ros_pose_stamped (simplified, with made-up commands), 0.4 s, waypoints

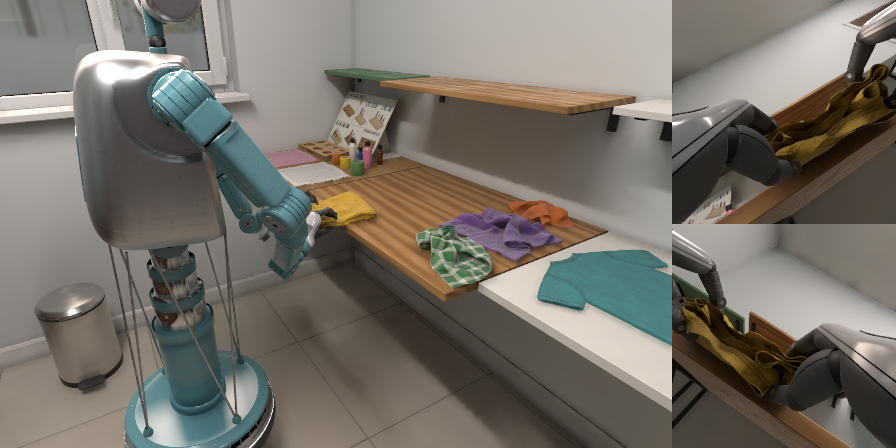R 473 -56 789, 91 32 -26, 24 9 97, 14, tips 15 32 124, 22 61 125, 4 62 125. L 481 78 791, 90 -36 -25, -24 10 -97, 14, tips 15 -34 124, 21 -62 125, 4 -63 125. Base. Camera -99 -1116 1328, 44 80 -41, 87 -50 -2
right_pose: {position: {x: 0.4730, y: -0.0557, z: 0.7893}, orientation: {x: 0.459, y: 0.647, z: 0.496, w: 0.355}}
right_gripper: {position: 0.0141}
right_thumb: {thumb_x: 0.0154, thumb_y: 0.0323, thumb_z: 0.1239}
right_index: {index_x: 0.0216, index_y: 0.0611, index_z: 0.1250}
right_middle: {middle_x: 0.0043, middle_y: 0.0618, middle_z: 0.1255}
left_pose: {position: {x: 0.4807, y: 0.0781, z: 0.7914}, orientation: {x: -0.442, y: 0.657, z: -0.506, w: 0.341}}
left_gripper: {position: 0.0140}
left_thumb: {thumb_x: 0.0154, thumb_y: -0.0336, thumb_z: 0.1241}
left_index: {index_x: 0.0205, index_y: -0.0618, index_z: 0.1250}
left_middle: {middle_x: 0.0041, middle_y: -0.0634, middle_z: 0.1250}
base: {forward: 0.0000, left: 0.0000, turn_left: 0.000}

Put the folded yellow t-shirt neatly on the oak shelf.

right_pose: {position: {x: 0.4717, y: -0.0557, z: 0.7896}, orientation: {x: 0.459, y: 0.647, z: 0.496, w: 0.354}}
right_gripper: {position: 0.0114}
right_thumb: {thumb_x: 0.0154, thumb_y: 0.0350, thumb_z: 0.1237}
right_index: {index_x: 0.0207, index_y: 0.0593, index_z: 0.1250}
right_middle: {middle_x: 0.0043, middle_y: 0.0612, middle_z: 0.1255}
left_pose: {position: {x: 0.4791, y: 0.0779, z: 0.7917}, orientation: {x: -0.442, y: 0.657, z: -0.506, w: 0.341}}
left_gripper: {position: 0.0108}
left_thumb: {thumb_x: 0.0154, thumb_y: -0.0366, thumb_z: 0.1241}
left_index: {index_x: 0.0205, index_y: -0.0598, index_z: 0.1250}
left_middle: {middle_x: 0.0041, middle_y: -0.0627, middle_z: 0.1254}
base: {forward: 0.0002, left: 0.0000, turn_left: 0.000}
